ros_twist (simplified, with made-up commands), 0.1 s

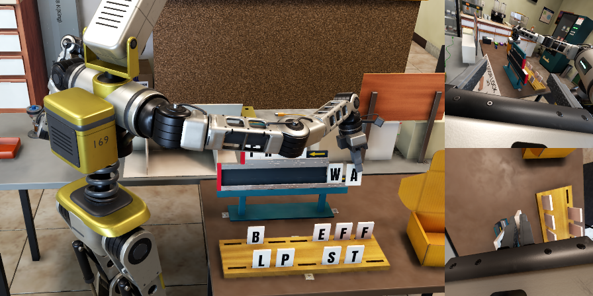R 580 -470 995, 7 -33 -94, -64 -74 21, 6. L 270 241 1222, 38 -92 -7, -92 -39 8, 110. Base. Camera -680 -1042 1804, 64 58 -50, 68 -73 4

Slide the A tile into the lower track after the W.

right_twist: {linear: {x: 0.073, y: 0.047, z: -0.020}, angular: {x: 0.00, y: 0.00, z: 0.00}}
right_gripper: {position: 0.000}
left_twist: {linear: {x: 0.000, y: 0.000, z: 0.000}, angular: {x: 0.00, y: 0.00, z: 0.00}}
left_gripper: {position: 0.110}
cmd_vel: {linear: {x: 0.000, y: 0.000}, angular: {z: 0.00}}
